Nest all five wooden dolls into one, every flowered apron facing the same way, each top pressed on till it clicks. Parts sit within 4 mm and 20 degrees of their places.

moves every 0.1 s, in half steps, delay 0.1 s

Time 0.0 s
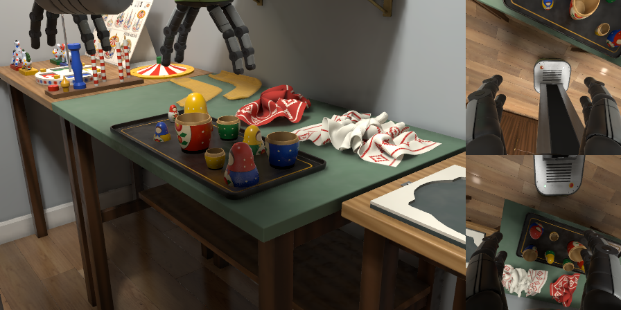C521 R490544467500600500416500555126t518426647i518574647m482574647r482426647e460505400 L426538491500600500584500445126t518574647i518426647m482426647r482574647e368503449

hold
B500501494
B499503480
L498500499 B497506461
R498498499 B496509447
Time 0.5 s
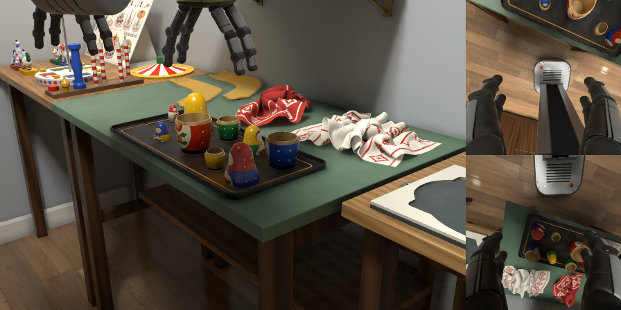C521 R491544464500600500418500558126t518426647i518574647m482574647r482426647e460505399 L428538490500600500582500442126t518574647i518426647m482426647r482574647e368503450

R497498498 B496510439
B497510440
B497508448
B498506464
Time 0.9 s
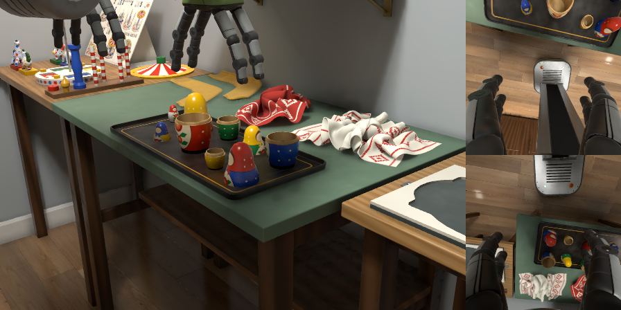C521 R494544452500600500428500569126t518426647i518574647m482574647r482426647e453505392 L435538487500600500572500431126t518574647i518426647m482426647r482574647e371503457

hold
hold
hold
hold
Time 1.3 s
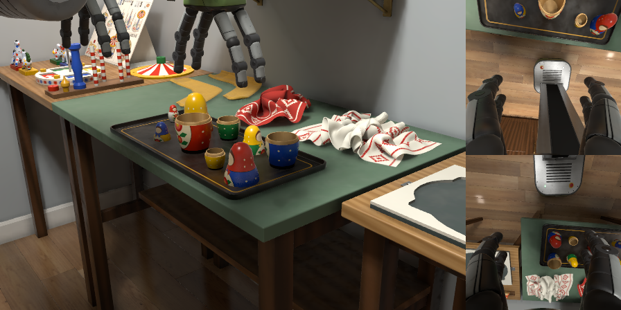C521 R495544447500600500432500574126t518426647i518574647m482574647r482426647e450505390 L439538486500600500568500426126t518574647i518426647m482426647r482574647e372503460

hold
hold
L503510523500498500500t500497500i500503500m500503500r500497500
L510520548500496500500t500492500i500509500m500509500r500491500
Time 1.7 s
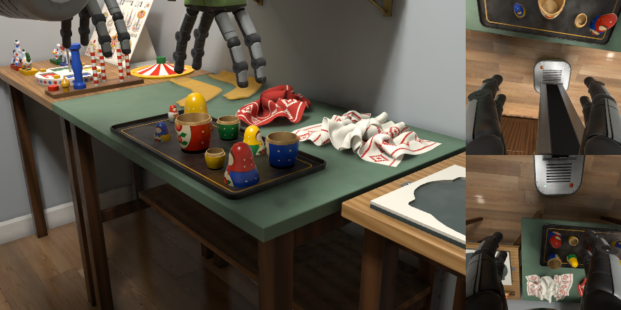C521 R495544447500600500432500574126t518426647i518574647m482574647r482426647e450505390 L439538486500600500568500426126t518574647i518426647m482426647r482574647e372503459

L520532575500494500500t500488500i500512500m500512500r500488500
L525540593500494500500t500489500i500511500m500511500r500489500
L529546607501492498500t500492500i500511500m500511500r500489500e560520532
L528546611501492498500t500494500i500511500m500511500r500489500e559512541
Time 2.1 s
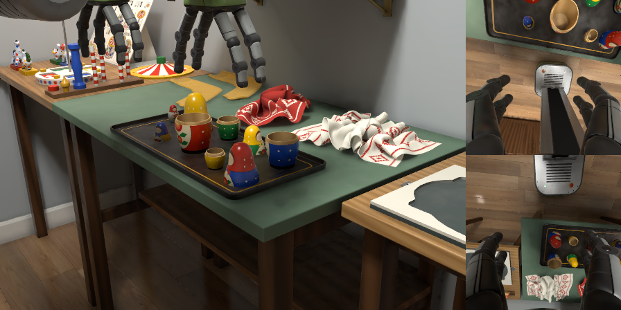C521 R495544447500600500432500574126t518426647i518574647m482574647r482426647e450505390 L443546502499600499571500429105t518561647i518439647m482439647r482561647e381507462

L527548613503492499500t500495500i500511500m500511500r500489500
L527548613504490498500t500494500i500511500m500511500r500489500
L528548615504490498500t500493500i500511500m500511500r500489500
L528546615504492498500t500492500i500511500m500511500r500489500
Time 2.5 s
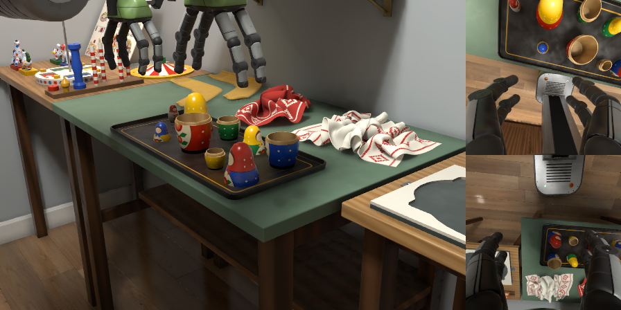C521 R495544447500600500432500574126t518426647i518574647m482574647r482426647e450505390 L449556526499600499575500434084t518553647i518453647m482453647r482547647e394510473

L529546614504492498500t500492500i500512500m500512500r500488500
L528546611504492498500t500491500i500512500m500512500r500488500
L526544607504492498500t500491500i500512500m500512500r500488500
L523540596504492498500t500491500i500505500m500505500r500495500
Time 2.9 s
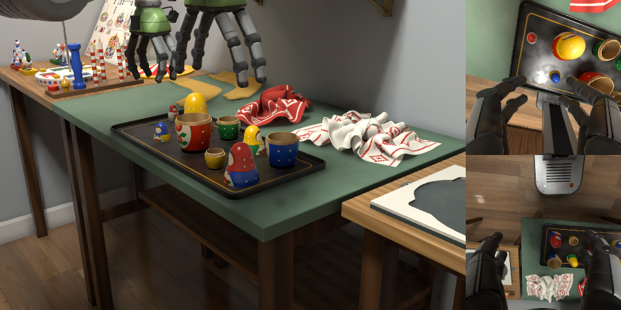C521 R495544447500600500432500574126t518426647i518574647m482574647r482426647e450505390 L455566549499600498579500439060t518543647i518467647m482467647r482533647e405512489

L519532577504494498500t500488500i500505500m500505500r500495500
L512522557504496498500t500495500i500502500m500502500r500498500
L507510530504496498500t500492498i500515496m500515496r500485496
Lt500497500i500501500m500501500r500499500
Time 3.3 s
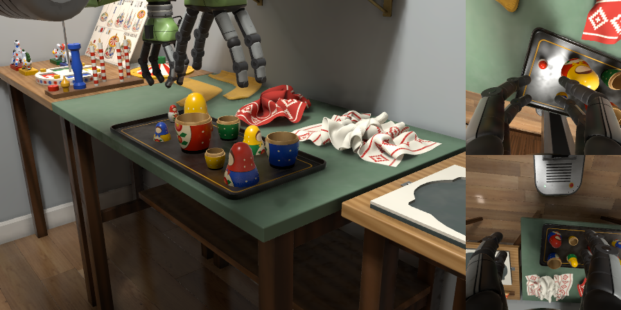C521 R495544448500600500432500574126t518426647i518574647m482574647r482426647e450505389 L458573564499600499581500442043t518532647i518473647m482473647r482527647e412510502

Lt500494499i500506499m500506499r500494499
Lt500498500i500494501m500494501r500506501
hold
Lt500500501
